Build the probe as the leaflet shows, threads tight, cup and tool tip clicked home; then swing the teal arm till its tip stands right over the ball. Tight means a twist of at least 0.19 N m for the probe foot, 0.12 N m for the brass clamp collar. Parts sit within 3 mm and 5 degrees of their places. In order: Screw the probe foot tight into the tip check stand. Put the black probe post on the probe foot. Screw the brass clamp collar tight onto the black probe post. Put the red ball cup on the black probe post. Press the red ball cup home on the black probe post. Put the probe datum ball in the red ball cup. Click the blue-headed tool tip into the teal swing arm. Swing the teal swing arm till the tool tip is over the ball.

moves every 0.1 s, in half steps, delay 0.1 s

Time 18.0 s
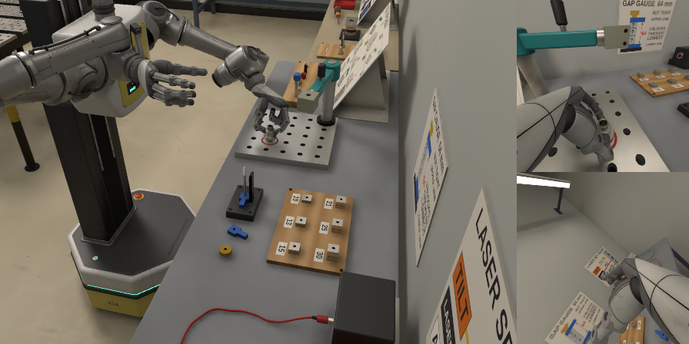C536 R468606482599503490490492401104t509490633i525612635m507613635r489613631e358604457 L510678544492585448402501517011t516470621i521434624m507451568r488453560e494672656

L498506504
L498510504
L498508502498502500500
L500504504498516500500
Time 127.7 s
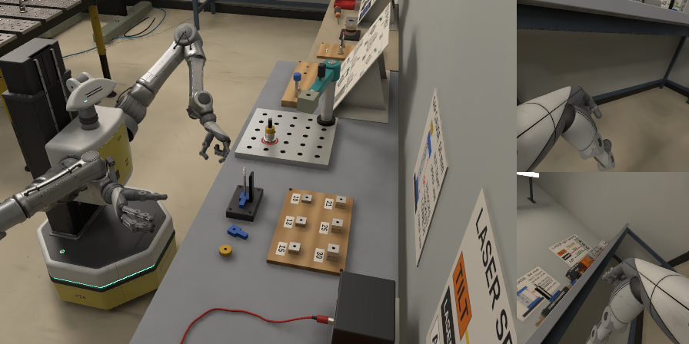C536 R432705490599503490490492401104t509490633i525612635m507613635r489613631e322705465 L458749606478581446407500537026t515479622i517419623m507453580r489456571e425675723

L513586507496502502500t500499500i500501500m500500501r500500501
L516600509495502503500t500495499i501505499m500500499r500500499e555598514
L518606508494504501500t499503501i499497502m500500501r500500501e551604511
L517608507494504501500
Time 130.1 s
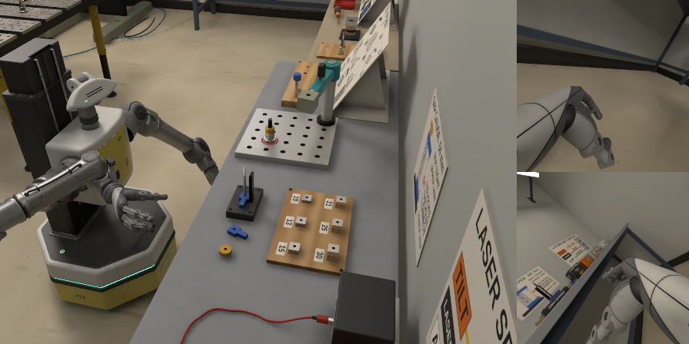C536 R432706490599503490490492401104t509490633i525612635m507613635r489613631e322705465 L481884614460564435415500552024t515477622i517421624m507453580r489456571e424805707

L508546502
L505520502
L503506501502500499500
hold
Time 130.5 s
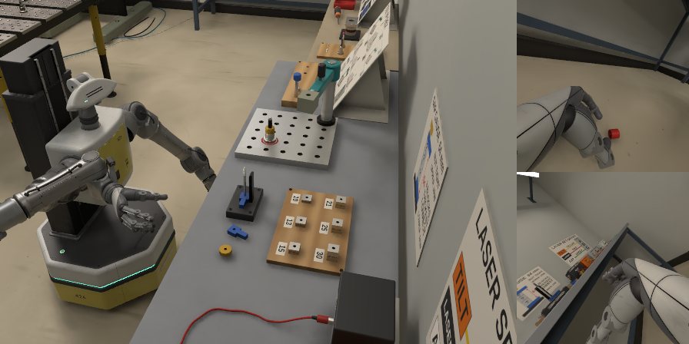C536 R432706490599503490490492401104t509490633i525612635m507613635r489613631e322705466 L482893614460564434415500552024t515477622i517421624m507453580r489456571e423811696

hold
hold
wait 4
L501500497
hold
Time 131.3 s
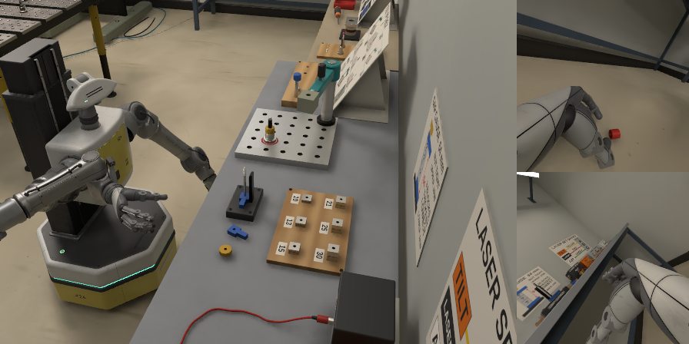C536 R432706490599503490490492401104t509490633i525612635m507613635r489613631e322705466 L482893614460564435415500552024t515477622i517421624m507453580r489456571e423811696

hold
hold
L497504495t501496500i501504500
L493510488t500496499i500504498
L491516482t501488497i502512496m500500497r500500498
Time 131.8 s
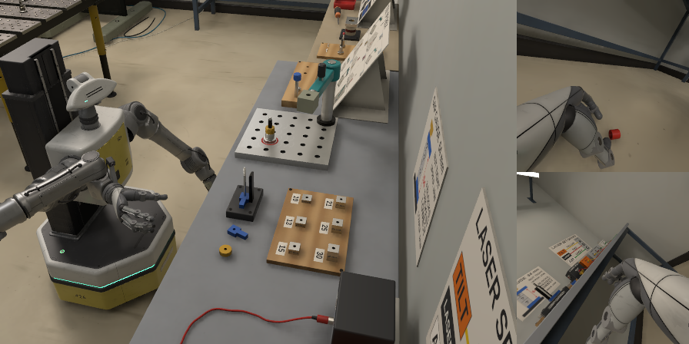C536 R432706490599503490490492401104t509490633i525612635m507613635r489613631e322705466 L482893614460564435415500552022t515476622i517422624m507453580r489456571e423811695

L491518480t500499500i500502500m500500501r500500501
L490520478t500495499i501505499m500500499r500500499
L490520481t499504502i499496502m500500502r500500501
L492516484
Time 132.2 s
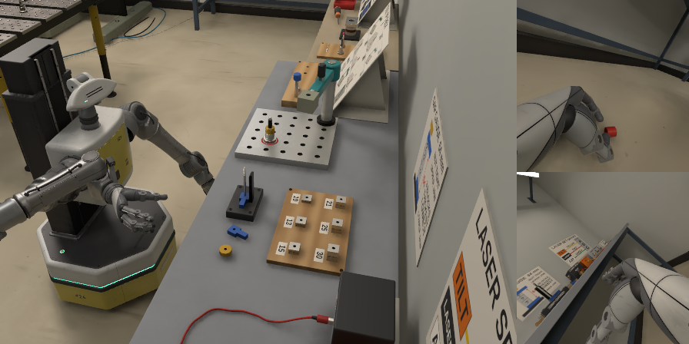C536 R432706490599503490490492401104t509490633i525612635m507613635r489613631e322705466 L480898609460564435415500552013t516470621i518429622m507453579r489456571e422814689

L492512486
L495506491
hold
L495504496
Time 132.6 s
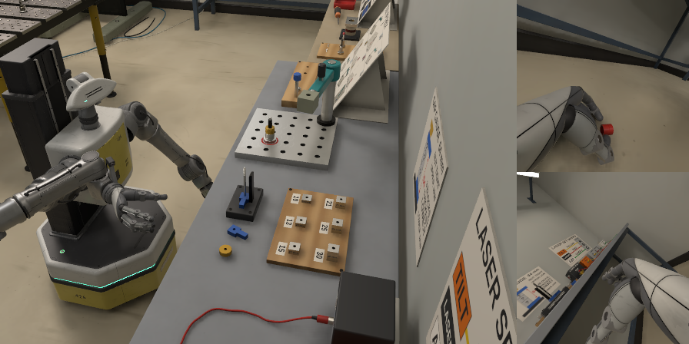C536 R432705490599503490490492401104t509490633i525612635m507613635r489613631e322705466 L480900607461565435415500552017t516472623i517426624m507453580r489457571e421815686

hold
Lt500497500i500502500
Lt501494500i501505500
Li501505500
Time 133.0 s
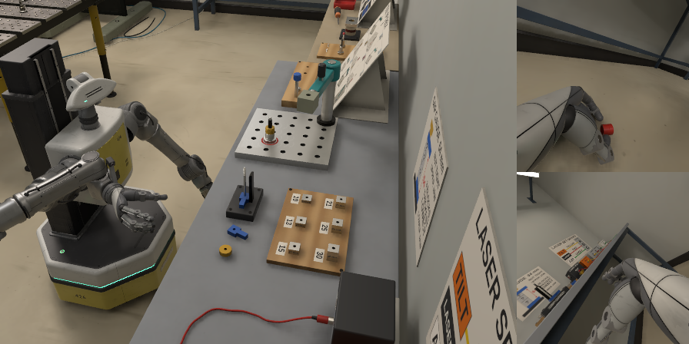C536 R432706490599503490490492401104t509490633i525612635m507613635r489613631e322705466 L480900607461565435414501552015t516471623i517427624m507453580r489457570e421815686

Lt501494500i501505500
Lt501494500i500505500
Lt501494500i500505500
Lt500498499i500502499
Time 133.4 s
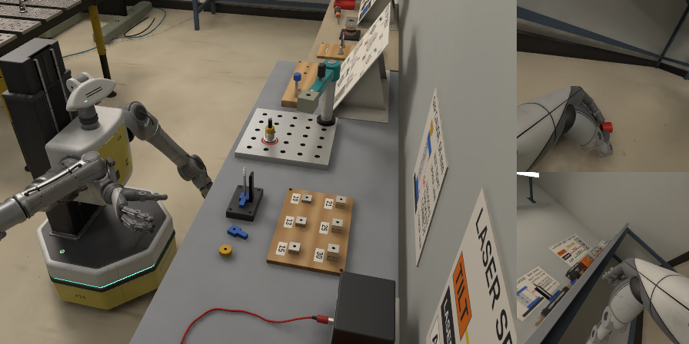C536 R432706490599503490490492401104t509490633i525612635m507613635r489613631e322705466 L480900607461565435414501552005t517464623i518432624m507453580r489457570e421815686

Lt500496498i501505497m500500498r500499499
Lt501493497i502508496m500500496r500500497
Lt501491497i502509496r500500497
Lt500491497m500500497r500500497
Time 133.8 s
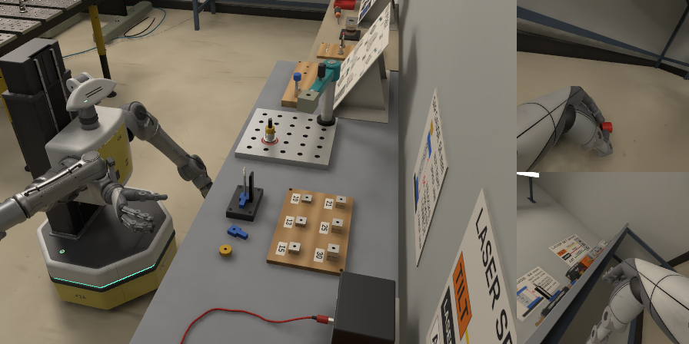C536 R432706490599503490490492401104t509490633i525612635m507613635r489613631e322705466 L480900607461565435414501552004t517463622i519433623m507453578r489456569e421815686

Lt501491497m500500497r500500497
Lt501492497m500500497r500500497
Lt501492498m500500497r500499497
Lt501492498m500500497r500499497
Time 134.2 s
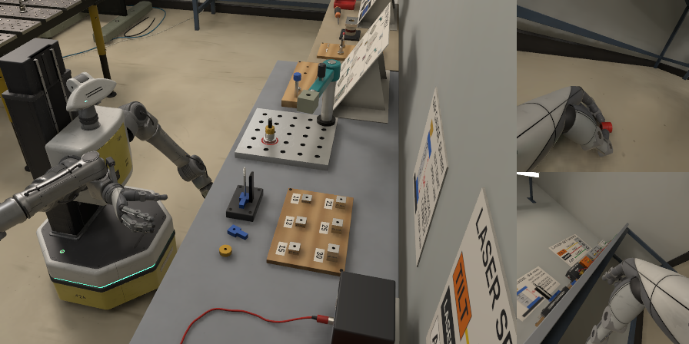C536 R432706490599503490490492401104t509490633i525612635m507613635r489613631e322705465 L479900606461565435415501552003t517463622i519433623m507453574r489456566e421815685

L496500500
L496490500t501492497m500500497r500499497
L498476501
L500462500t500493498i500507498m500499497r500499498
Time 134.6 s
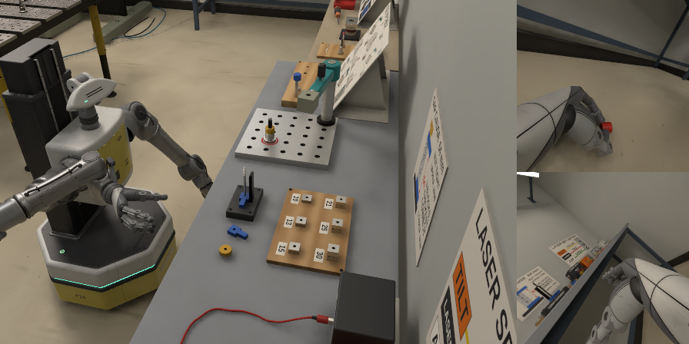C536 R432706490599503490490492401104t509490633i525612635m507613635r489613631e322705465 L479899606460564435415500552003t517463622i519433623m507453570r489455562e421815687

L500450500500500500500t500494498i500506498r500499498
L495430496504500498500t501493498i501507497m500499499
L494410492506500494500t500492497i501508496
L491396487510502490500t500492497i501509496
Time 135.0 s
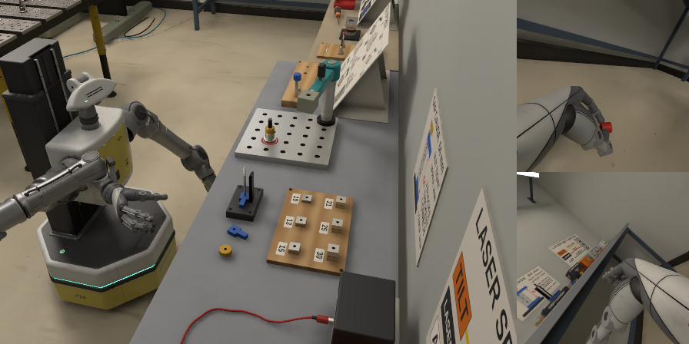C536 R432706490599503490490492401104t509490633i525612635m507613635r489613631e322705466 L478887606461567436415500552004t517463622i518433623m507452568r489454560e424810698

L486392482518502486500t500492498
L484388479521502484500t500492498
L483388477523504483500t500492497
L482390475526504481500t500491497
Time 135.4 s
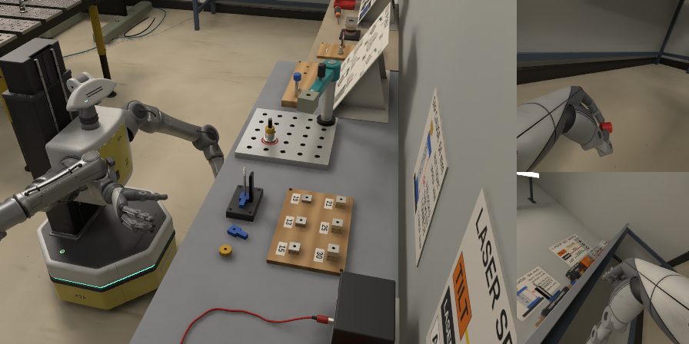C536 R432705490599503490490492401104t509490633i525612635m507613635r489613631e322705466 L476864602469578446415502553004t517463622i518434623m507452568r489454560e436790712

L483392477527504479500t500491497
L484394479529504478500t500492497e588318428
L484400479532504479500t500492497
L484404479533504478500t500492497
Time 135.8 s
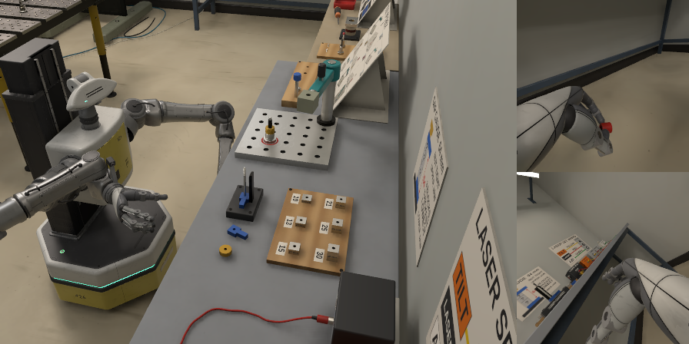C536 R432705490599503490490492401104t509490633i525612635m507613635r489613631e322704466 L473845598480590461416505554004t517463622i518434623m507452568r489454560e457754705

L484406479533504478500t500491497
L483406477533504478500t500491497e516368407
L483408477533504478500t500492497e504390418
L483410477533504478500t500492497i501508497e495398419
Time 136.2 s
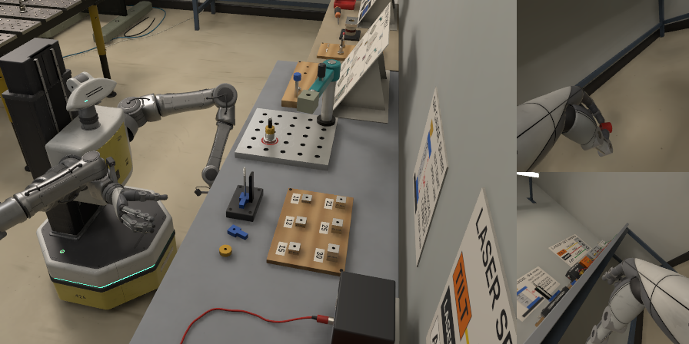C536 R432706490599503490490492401104t509490633i525612635m507613635r489613631e322704466 L470825595495598482418506557004t517463622i518434623m507452568r489454560e464723687

L482410475533502478500t500491497e485388404
L482408475533502478500t500491497e472380397
L482406475533504478500t500491497e456378396
L482404475532504476500t500492497e444380399
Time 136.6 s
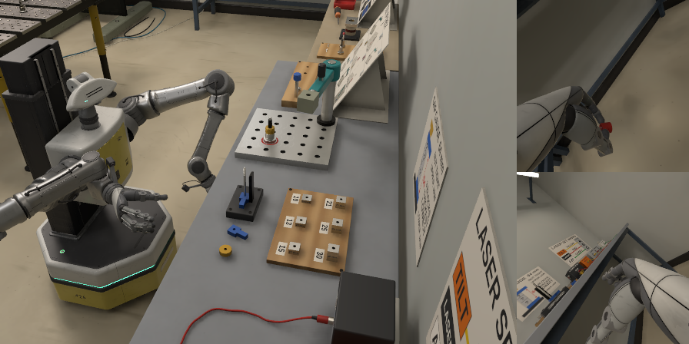C536 R432706490599503490490492401104t509490633i525612635m507613635r489613631e322705466 L467803591513599508420506559004t517463622i518434623m507452568r489454560e461700670

L481402474531502477500t500492497e429384402
L480398472532502479500t500491497e417388408
L480396472532502479500t500491497e407396420
L479394473530502480500t500491497e402406432
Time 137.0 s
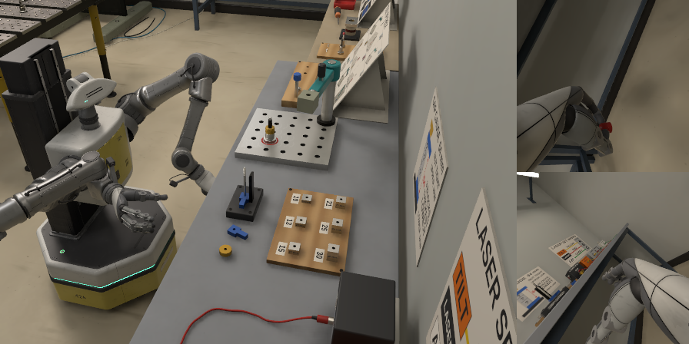C536 R432706490599503490490492401104t509490633i525612635m507613635r489613631e322704466 L464782587529591529422505562004t517463622i518434623m507452568r489454560e447676651

L480396475526502481500t500491497e403418445
L481400474523502483500t500491497e410430459
L483408477519502485500t500491497e422446473
L486430482513502491500t500491497e443462483
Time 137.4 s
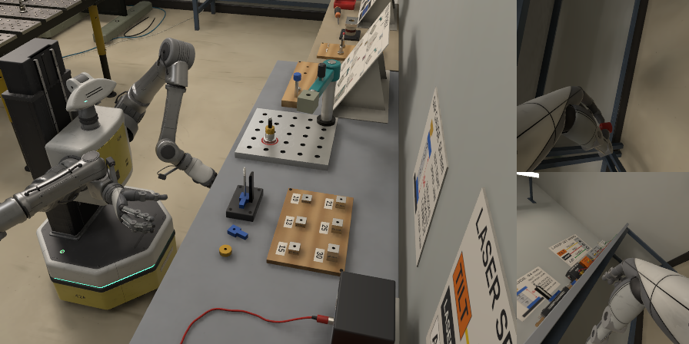C536 R432706490599503490490492401104t509490633i525612635m507613635r489613631e322704466 L461761583541580544423505564004t517463622i518434623m507452568r489454560e427658641

L492454489507500496500t499493497i501506498
L495478496504500498500t499496498i500504499
Lt499496498i500503499m500500501r500500502
Lt499496499m500500502r500501502
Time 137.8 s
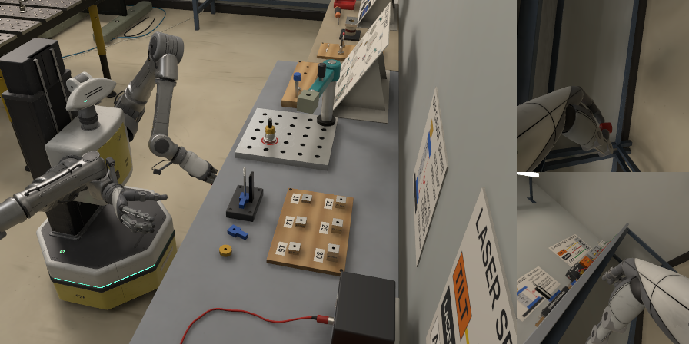C536 R432706490599503490490492401104t509490633i525612635m507613635r489613631e322704466 L459752581544576547424504564004t517463622i518434624m507452568r489454560e419652639

L500498500t499496499i501503499m500501502r500501502
Lt499496499m500501502r500501502
R499494503 L498494501t499496499
R499488503e500490500 L498490501t499496499e499492498
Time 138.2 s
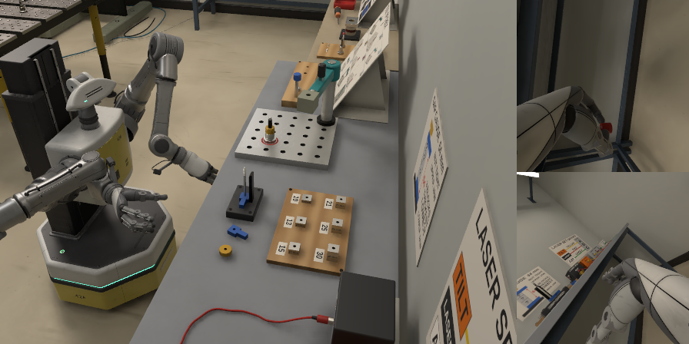C536 R432706490599503490490492401104t509490633i525612635m507613635r489613631e322704466 L459752581544576548424504564004t517463622i519433624m507452570r489455562e419652639

R498482501e500482500 L498482501t499496499e500484496
R498476501e500476500 L498476501t499496499e503478496
R499470503e500472500 L498470501t499496499e503474496
R499462503e500464500 L499464503t499496499e501466497
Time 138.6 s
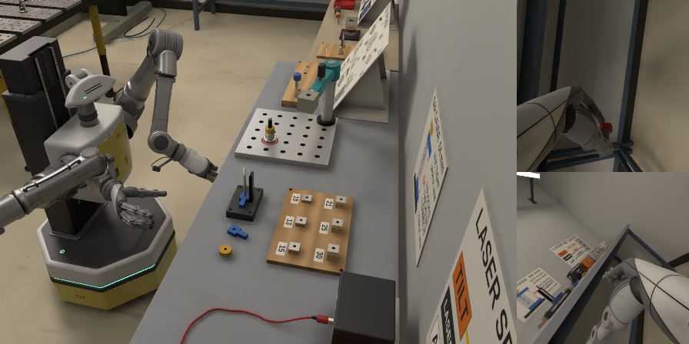C536 R432701490599503490490492401104t509490633i525612635m507613635r489613631e322701466 L459748581544576548424504564004t517463622i519433624m507453571r489455563e419648639

R499456503e500460500 L501458502t499496498e501460497
R496452502e500458500 L499452503t499496498e500458500
R498446501e498458501 L498446501t499496499e499456503
R498446501e500458500 L498446501t499496499e499456503
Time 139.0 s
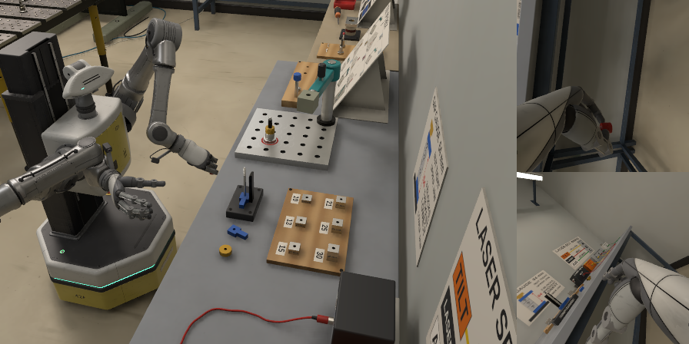C536 R432692490599503490490492401104t509490633i525612635m507613635r489613631e322693466 L459739581544576548424504564004t517463622i519433624m507453571r489455563e418640639

R499450503e500458500 L501450502t499496499e500456500
R499456503e500458500 L501456502t499496499e501458497
R499458503e500458500 L498458501t499496499e502460495
R499454503e500456500 L498454501t499496499e501458497
